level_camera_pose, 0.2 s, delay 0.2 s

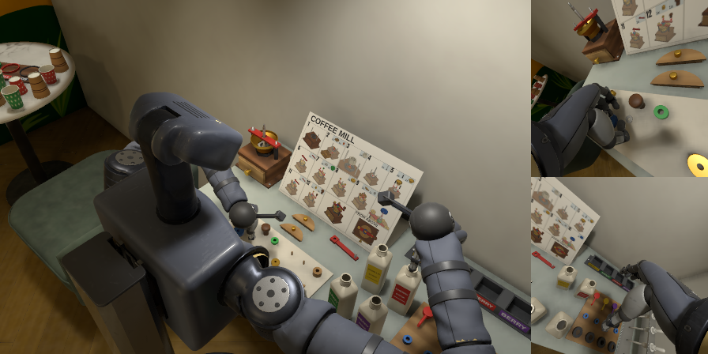R 344 799 590, 0 100 0, 70 0 71, 96, tips 15 -12 123, 21 106 124, 4 106 125, -13 107 122, -28 104 102. L -56 1099 893, 0 100 1, -1 1 -100, 13, tips 17 -27 106, 18 -67 108, 6 -43 74, -10 -40 66, -21 -39 59. Base. Camera 1939, -1 70 72, 100 1 0
R586700397500600500570500571096t500500500i500500500m500500500r500500500l500500500 L486775473500600501499501400013t500500500i500500500m500500500r500500500l500500500 B500500500

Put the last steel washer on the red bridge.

L486783473500600501499501400013t500501501
